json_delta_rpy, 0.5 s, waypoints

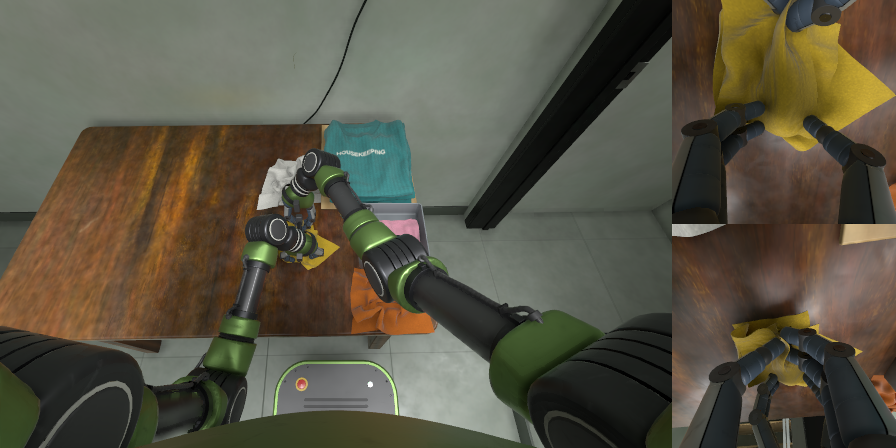R 568 104 41, -20 -2 -98, 0 -100 2, 0, tips 0 -7 145, 12 5 147, -12 4 147. L 471 101 21, 16 6 -98, 1 -100 -6, 40, tips 0 29 145, 12 -28 147, -12 -28 147. Base. Head 0 60. Camera 101 1 859, 50 0 -87, 0 -100 0

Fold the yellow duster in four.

{"right": {"position": {"x": 0.3, "y": -0.2, "z": 0.0}, "thumb": {"thumb_x": 0.0, "thumb_y": 16.5, "thumb_z": -8.2}, "index": {"index_x": 0.0, "index_y": -12.1, "index_z": -5.9}, "middle": {"middle_x": 0.0, "middle_y": -13.5, "middle_z": -6.5}}, "left": {"position": {"x": -0.2, "y": 4.4, "z": -2.9}, "grip": 0.24, "thumb": {"thumb_x": 0.0, "thumb_y": -4.2, "thumb_z": -0.1}, "index": {"index_x": 0.0, "index_y": 5.0, "index_z": 0.0}, "middle": {"middle_x": 0.0, "middle_y": 5.2, "middle_z": -0.1}}, "base": {"forward": 0.0, "left": -0.2, "turn_left": 0.0}, "head": {"pan": 0.2, "tilt": 0.0}}
